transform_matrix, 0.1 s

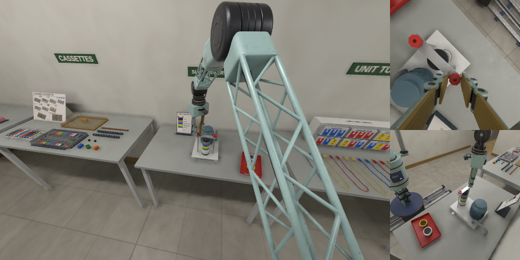R 858 330 245, 0 0 -100, -60 80 0, 33. Camera 67 224 834, 80 13 -58, 16 -99 0
matrix: -0.800 -0.601 -0.003 0.858 -0.601 0.800 -0.002 0.330 0.004 0.000 -1.000 0.245; gripper: 0.033

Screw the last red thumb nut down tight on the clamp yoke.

matrix: -0.799 -0.601 -0.002 0.853 -0.601 0.799 -0.002 0.330 0.003 0.000 -1.000 0.268; gripper: 0.049
